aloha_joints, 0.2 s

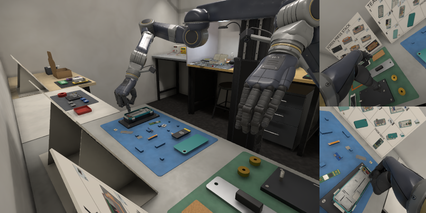R joints 71 97 -114 111 63 -33 41, 464 -267 62, 0 0 -100, 97 26 0, 0, tips 21 44 81, 17 47 124, 6 43 75, -10 40 66, -22 38 60. L joints 59 55 -48 123 48 -110 27, 430 268 193, 0 0 -100, -100 0 0, 96, tips 15 12 123, 21 -106 124, 4 -106 125, -13 -107 122, -28 -104 102. Torso joints 531. Base. Camera 836 436 386, -57 -73 -38, -77 63 -5
[1.031, 0.952, -0.834, 2.148, 0.831, -1.913, 0.463, 1.00, 0.015, 0.012, 0.123, 0.021, -0.106, 0.124, 0.004, -0.106, 0.125, -0.013, -0.107, 0.122, -0.028, -0.104, 0.102, 1.247, 1.699, -1.988, 1.941, 1.093, -0.580, 0.719, 0.00, 0.021, 0.044, 0.081, 0.017, 0.047, 0.124, 0.006, 0.043, 0.075, -0.010, 0.040, 0.066, -0.022, 0.038, 0.060, 0.531, 0.000, 0.000, 0.000]

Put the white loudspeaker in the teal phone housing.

[1.031, 0.952, -0.834, 2.148, 0.832, -1.912, 0.463, 1.00, 0.015, 0.012, 0.123, 0.021, -0.106, 0.124, 0.004, -0.106, 0.125, -0.013, -0.107, 0.122, -0.028, -0.104, 0.102, 1.240, 1.618, -1.950, 1.974, 0.906, -0.742, 0.967, 0.00, 0.022, 0.044, 0.080, 0.017, 0.048, 0.125, 0.006, 0.043, 0.075, -0.010, 0.040, 0.066, -0.022, 0.038, 0.061, 0.531, 0.000, 0.000, 0.000]
